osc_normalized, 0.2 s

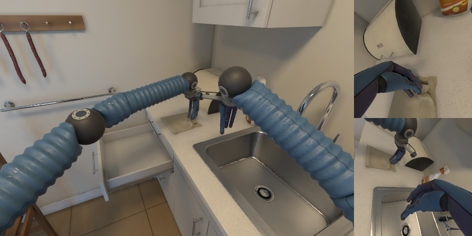R 815 -138 1089, 0 0 -100, 100 0 0, 29, tips 15 20 144, 23 63 142, 6 64 142, -10 65 137. L 1057 48 962, -18 0 -98, -98 1 18, 0, tips 14 -39 143, 24 -46 142, 6 -46 143, -10 -42 137. Camera 241 -167 1457, 80 31 -51, 36 -93 0

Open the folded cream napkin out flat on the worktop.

[0.093, 0.046, -0.036, 0.000, 0.000, 0.000, 0.51, -0.006, 0.006, 0.002, 0.000, -0.007, 0.000, 0.000, -0.007, 0.000, 0.000, -0.006, 0.000, -0.002, 0.080, 0.053, -0.080, -0.030, 0.001, 1.00, 0.000, 0.000, 0.000, 0.000, 0.000, 0.000, 0.000, 0.000, 0.000, 0.000, 0.000, 0.000]
